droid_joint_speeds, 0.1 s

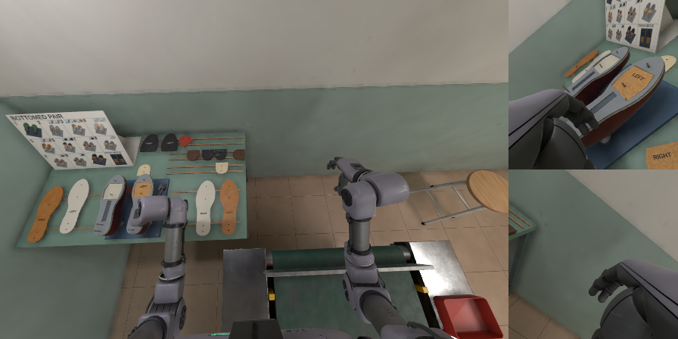R joints 1 16 134 13 -97 11, 430 -310 1057, 0 0 -100, 100 0 0, 71, tips 15 4 125, 24 89 125, 5 89 125, -11 40 66, -27 38 59. L joints -7 6 114 -33 -104 80, 342 401 947, 0 0 -100, -3 -100 0, 61, tips 15 -8 124, 24 -84 125, 5 -85 125, -11 -40 66, -27 -37 59. Torso joints 563. Base. Camera 218 -2 1652, 39 -2 -92, -4 -100 0

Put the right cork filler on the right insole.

[0.00, 0.00, 0.00, 0.00, 0.00, 0.00, 0.27, 0.000, 0.000, 0.000, 0.000, 0.000, 0.000, 0.000, 0.000, 0.000, 0.000, 0.000, 0.000, 0.000, 0.000, 0.000, 0.09, -0.08, -0.16, -0.06, 0.13, -0.06, 0.36, 0.000, 0.000, 0.000, 0.000, 0.000, 0.000, 0.000, 0.000, 0.000, 0.000, 0.000, 0.000, 0.000, 0.000, 0.000, -0.001, 0.000, 0.000, 0.00]
